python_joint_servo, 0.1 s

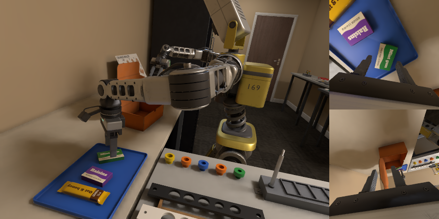R joints 94 59 -91 90 -49 69 -64, 480 -189 1058, 2 70 -71, -100 2 0, 39. L joints 102 85 -116 108 -93 77 -109, 359 427 909, 0 0 -100, 75 -66 0, 68. Torso joints 430. Base. Camera 7 909 1277, 31 -89 -34, -93 -36 9
right.servo_j([1.641, 1.028, -1.594, 1.572, -0.849, 1.212, -1.122])
right.gripper.move(0.039)
left.servo_j([1.784, 1.486, -2.019, 1.884, -1.630, 1.344, -1.895])
left.gripper.move(0.068)
torso.move(0.430)
base.move(0.000, 0.000, 0.000)

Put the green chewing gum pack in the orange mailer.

right.servo_j([1.637, 1.030, -1.595, 1.574, -0.850, 1.208, -1.126])
left.servo_j([1.727, 1.459, -2.050, 1.866, -1.654, 1.258, -1.895])
torso.move(0.431)
